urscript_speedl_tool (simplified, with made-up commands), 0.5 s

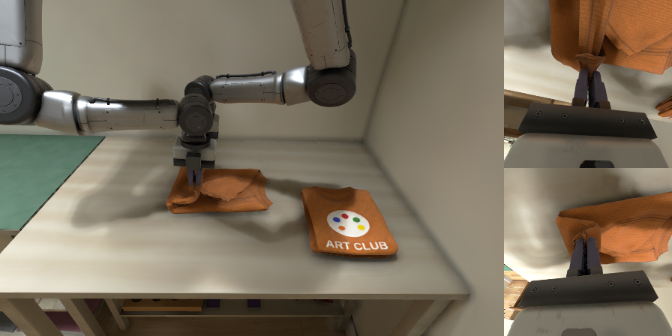R -138 414 687, -9 100 0, 99 9 5, 4. L -132 413 541, -9 100 0, 99 9 6, 7. Base. Camera 1308, 2 57 82, 100 -3 0

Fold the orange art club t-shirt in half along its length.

right: speedl(in_tool([0.000, 0.000, 0.000, 0.00, 0.00, 0.00]), a=5)
right: rq_move(239)
left: speedl(in_tool([0.000, 0.000, 0.000, 0.00, 0.00, 0.00]), a=5)
left: rq_move(255)
set_base([0.052, -0.093, 0.000])
